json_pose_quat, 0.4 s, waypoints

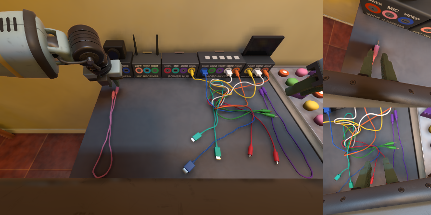R 416 -346 183, 34 1 -94, 1 -100 0, 27. L 568 191 57, 34 4 -94, 10 -99 0, 18. Base. Head 0 55. Camera 193 0 429, 57 0 -82, 0 -100 0
{"right": {"position": [0.416, -0.346, 0.183], "rotation": [0.002, -0.985, -0.002, -0.174], "gripper": 0.027}, "left": {"position": [0.568, 0.191, 0.057], "rotation": [0.010, -0.983, -0.049, -0.175], "gripper": 0.018}, "base": [0.000, 0.000, 0.000], "head": [0.001, 0.964]}

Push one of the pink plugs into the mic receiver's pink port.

{"right": {"rotation": [0.002, -0.984, -0.002, -0.177]}, "left": {"position": [0.598, 0.195, 0.022], "rotation": [0.003, -0.984, -0.026, -0.174]}, "base": [0.001, 0.000, 0.001], "head": [-0.004, 0.950]}
